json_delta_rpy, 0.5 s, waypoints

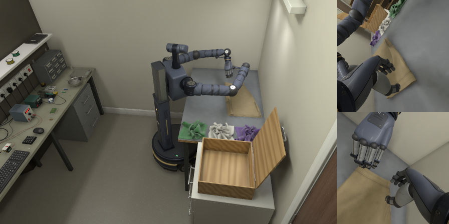R 660 -133 133, 0 0 -100, 62 79 0, 43, tips 15 18 124, 21 76 126, 4 76 125, -13 77 122, -28 78 109. L 596 -8 117, 17 -12 -98, 57 82 0, 43, tips 15 -18 124, 21 -76 125, 4 -76 125, -13 -77 122, -27 -79 109. Base. Camera -700 -1684 1517, 27 70 -67, 91 -41 -7

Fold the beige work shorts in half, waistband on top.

{"right": {"position": {"x": 45.3, "y": 40.5, "z": -71.7}, "rotation": {"roll": 0.0, "pitch": 0.2, "yaw": 0.7}, "thumb": {"thumb_x": 0.1, "thumb_y": -0.3, "thumb_z": 0.0}, "index": {"index_x": 0.0, "index_y": 0.4, "index_z": -0.1}, "middle": {"middle_x": 0.0, "middle_y": 0.1, "middle_z": 0.0}, "ring": {"ring_x": 0.0, "ring_y": 0.1, "ring_z": 0.0}, "little": {"little_x": -0.1, "little_y": 0.2, "little_z": 0.0}}, "left": {"position": {"x": 2.6, "y": -1.2, "z": -58.1}, "rotation": {"roll": 0.0, "pitch": -0.1, "yaw": 0.0}, "thumb": {"thumb_x": 0.2, "thumb_y": 0.0, "thumb_z": 0.0}, "index": {"index_x": 0.0, "index_y": -0.1, "index_z": 0.0}, "middle": {"middle_x": 0.0, "middle_y": 0.7, "middle_z": 0.0}, "ring": {"ring_x": 0.0, "ring_y": 0.2, "ring_z": 0.0}, "little": {"little_x": -0.1, "little_y": 0.2, "little_z": 0.0}}}
